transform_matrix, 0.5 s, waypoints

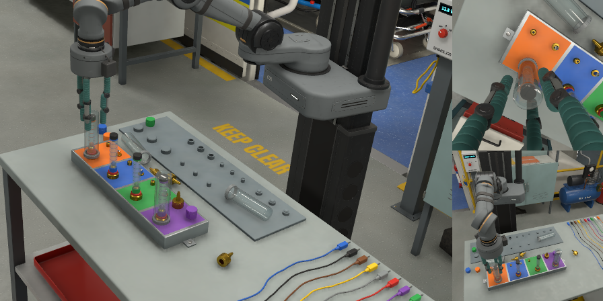R 699 -15 146, 0 0 -100, -99 11 0, 44. Base. Camera 1232 1496 990, -46 -74 -50, -87 48 9
matrix: -0.112 -0.994 -0.003 0.699 -0.994 0.113 -0.003 -0.015 0.003 0.003 -1.000 0.146; gripper: 0.044
base: 0.000 0.000 0.000

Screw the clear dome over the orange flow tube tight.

matrix: 0.622 -0.783 0.001 0.699 -0.783 -0.622 -0.004 -0.015 0.004 0.002 -1.000 0.147
